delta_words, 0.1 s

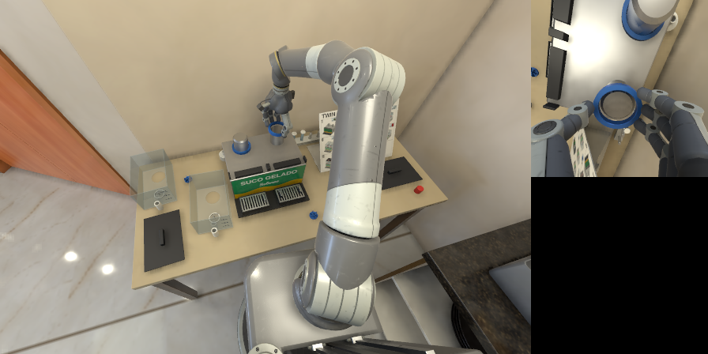R 53 659 728, -2 100 3, -51 -3 86, 78, tips 0 -55 176, 30 37 178, 0 47 178, -30 38 178. Base. Camera 919, 0 82 57, 100 0 0

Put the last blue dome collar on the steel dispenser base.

R down 17 tipaway 0 close 15t500513499i500493499m500494500r500493499 B500500500
